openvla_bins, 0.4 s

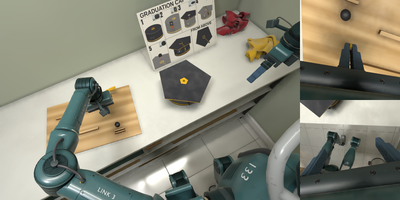R 388 -99 592, -18 52 84, 77 -46 45, 110. L -201 54 779, 12 49 86, -93 35 -7, 4. Base. Camera 754, -7 -47 -88

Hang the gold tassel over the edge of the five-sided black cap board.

128 128 128 128 128 128 255 140 110 107 128 127 128 1 128 128 128
